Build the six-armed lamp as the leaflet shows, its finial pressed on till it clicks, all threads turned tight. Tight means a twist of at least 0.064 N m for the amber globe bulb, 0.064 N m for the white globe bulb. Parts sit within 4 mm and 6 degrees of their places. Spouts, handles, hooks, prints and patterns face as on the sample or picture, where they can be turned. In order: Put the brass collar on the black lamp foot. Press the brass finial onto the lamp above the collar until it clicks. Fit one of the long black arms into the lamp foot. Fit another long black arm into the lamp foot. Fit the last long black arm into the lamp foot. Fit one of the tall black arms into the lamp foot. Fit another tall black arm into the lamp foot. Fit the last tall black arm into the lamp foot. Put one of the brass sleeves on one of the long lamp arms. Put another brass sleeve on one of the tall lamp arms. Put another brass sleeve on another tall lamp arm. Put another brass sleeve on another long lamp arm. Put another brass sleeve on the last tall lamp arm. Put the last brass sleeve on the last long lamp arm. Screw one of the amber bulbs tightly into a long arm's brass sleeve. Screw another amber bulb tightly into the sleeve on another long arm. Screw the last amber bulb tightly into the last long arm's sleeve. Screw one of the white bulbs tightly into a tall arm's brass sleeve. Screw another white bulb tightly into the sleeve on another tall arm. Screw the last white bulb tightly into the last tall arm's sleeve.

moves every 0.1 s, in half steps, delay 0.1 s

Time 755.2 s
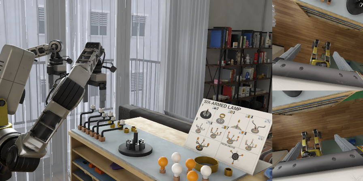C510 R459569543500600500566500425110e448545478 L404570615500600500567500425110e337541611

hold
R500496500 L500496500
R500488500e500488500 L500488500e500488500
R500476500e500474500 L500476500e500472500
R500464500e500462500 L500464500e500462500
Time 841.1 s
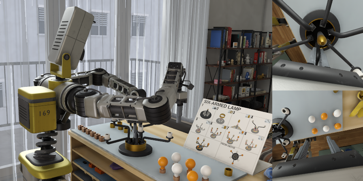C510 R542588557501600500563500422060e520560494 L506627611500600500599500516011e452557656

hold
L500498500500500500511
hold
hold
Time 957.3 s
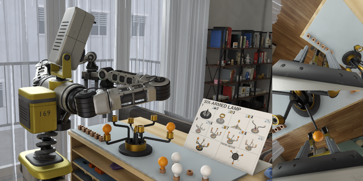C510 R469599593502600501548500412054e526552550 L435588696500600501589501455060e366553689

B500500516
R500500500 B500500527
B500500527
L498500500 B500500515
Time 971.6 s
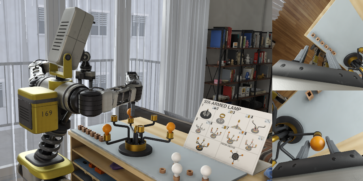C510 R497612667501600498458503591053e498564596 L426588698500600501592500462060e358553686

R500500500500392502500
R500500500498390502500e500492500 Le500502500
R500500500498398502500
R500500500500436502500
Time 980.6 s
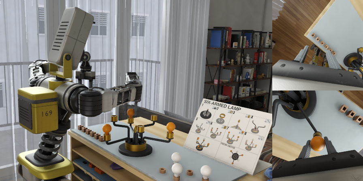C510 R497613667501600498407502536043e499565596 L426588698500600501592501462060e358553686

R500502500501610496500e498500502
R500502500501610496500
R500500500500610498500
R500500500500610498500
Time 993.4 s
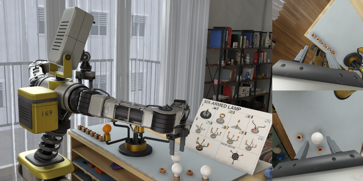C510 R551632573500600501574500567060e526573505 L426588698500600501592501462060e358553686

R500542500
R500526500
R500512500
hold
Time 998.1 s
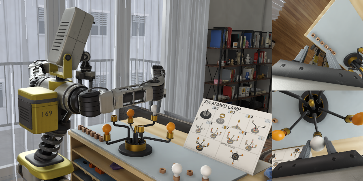C510 R529600642498600499434499575043e521558572 L426588698500600501592501462060e358553686

R500502498500544498500e503494496
R500502498498588498500
R500502500498604500500
R500502500498606500500
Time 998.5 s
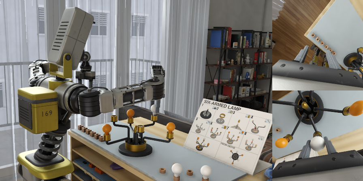C510 R529600642499600499471500596043e521557571 L426588697500600501592501462060e358553686

R500502500498606500500e500496502
R498502500498606500500
R498502500496606499500
R500502500496606499500
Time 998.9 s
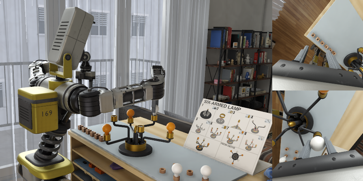C510 R529600642499600499549501587043e521557572 L426588698500600501592501462060e358553686

R500502498498606500500e500492498
R498502498498606500500
R498502500498606500500
R500502500498606502500
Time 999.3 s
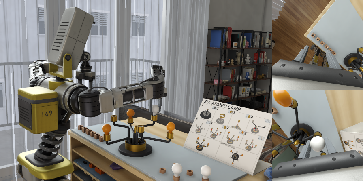C510 R529600642499600499597501525043e521556571 L426588697500600500592501462060e358553686

R500502500498608502500
R498502500498608500500e500496500
R498502500498606500500
R500502500498606500500
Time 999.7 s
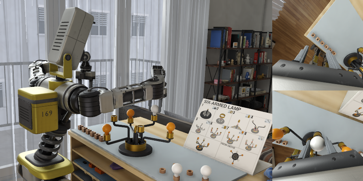C510 R529600642498600499584501446043e521556571 L426588698500600501592500462060e358553686

R500502500498606500500
R500502500498606500500e500494500
R500502500498606498500
R500502500498606498500
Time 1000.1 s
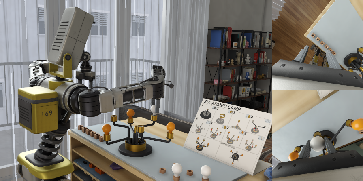C510 R529600642498600499529499404043e521556572 L426588698500600501592501462060e358553686

R500502500498606498500
R500502498500606498500e503494494
R498502500500606498500
R500502500498606498500
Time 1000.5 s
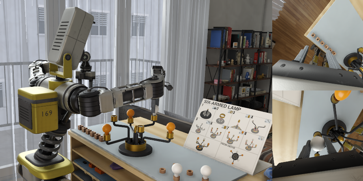C510 R529600642498600499451498413043e521555571 L426588698500600500592501462060e358553686

R500502500498606500500
R500502500498598500500
R500502500500562498500e501492496
R500502500500522500510
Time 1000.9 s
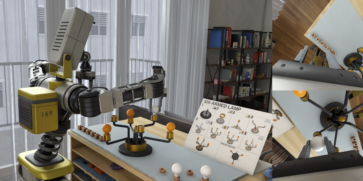C510 R529601642498600499402498478043e521554571 L426588698500600500592500462060e358553686

hold
hold
hold
R500498500500492498500
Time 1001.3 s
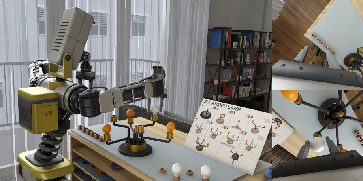C510 R529601642498600499402498482053e521554571 L426588698500600500592501462060e358553686

R500498500500454500500
R500500500502412500500
R500502500502394502500
R500500500502392502500
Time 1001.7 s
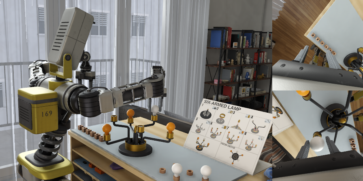C510 R529601642499600499414498450053e521555571 L426588698500600501592500462060e358553686

R502500500502390500500e500496498
R500500500502390500500
R500498500502390502500
R500500500502390502500
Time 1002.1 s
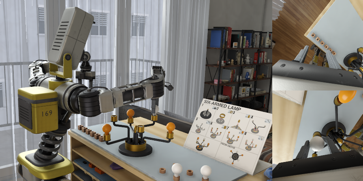C510 R529601642499600499479499402053e521555571 L426588698500600501592501462060e358553686

R500500500502392502500
R500500500502392502500e498498498
R500500502502390500500
R500500502502390500500
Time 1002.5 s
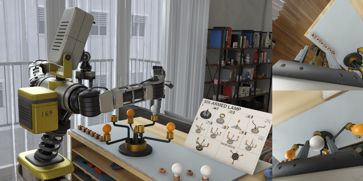C510 R529601642498600499558500418053e521556571 L426588698500600500592501462060e358554686

R498500500502390502500
R500502498502390502500e502500502
R500500500502390500500
R500500500502392500500
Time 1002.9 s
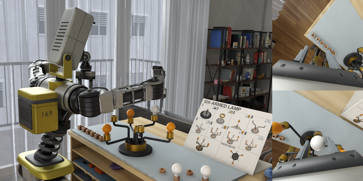C510 R529601642498600499599502489053e521557571 L426588698500600501592501462060e358553686

R500500500502392502500
R500500500502390502500e498498498
R500500500502390500500
R500500500502390500500
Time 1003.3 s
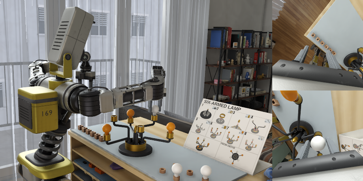C510 R529601642498600499568502573053e521557572 L426588698500600500592500462060e358554686

R500500500502390502500
R500500500502392502500e500498498
R500500500502392500500
R500500500502390500500
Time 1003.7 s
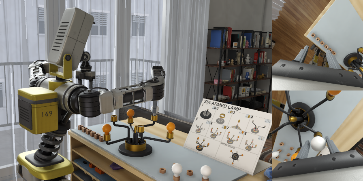C510 R529601642498600499502502600053e521557572 L426588698500600501592500462060e358553686

R500502500502390502500
R500500500502390502500e500498498
R500500500502390500500
R500498500502398500500
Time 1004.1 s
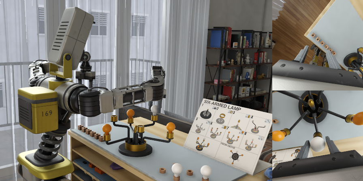C510 R529601642498600498427500568053e521558572 L426588698500600501592501462060e358553686

R500500498502438502500
hold
R500500500500496500500
hold
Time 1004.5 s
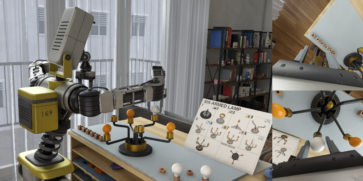C510 R529601641498600499404499526053e522558571 L426588697500600501592501462060e358553686

R500500500500500500488
R500500500500502500500
hold
R500500500
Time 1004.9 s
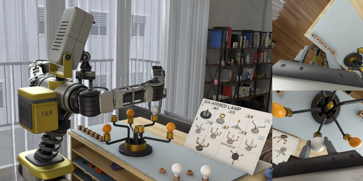C510 R529601641498600499403499526044e522558571 L426588698500600501592501462060e358553686

hold
hold
R500500500500546500500
R500502500498592498500e500496502
R500502500498608498500
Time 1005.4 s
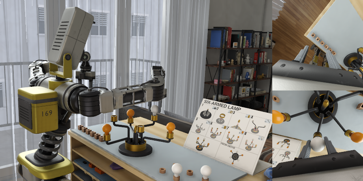C510 R529601641498600499413499548044e522558571 L426588698500600501592501462060e358553686

R500500500498610500500
R500500500498610500500e498494498
R500500500498610498500
R500500500496610497500
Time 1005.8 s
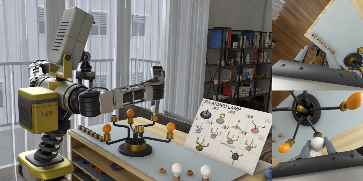C510 R529601642498600499477501597044e521557571 L426588698500600500592501462060e358553686

R500502500498608500500
R500502500498608500500
R500502500498610500500e500492498
R500502500496610497500
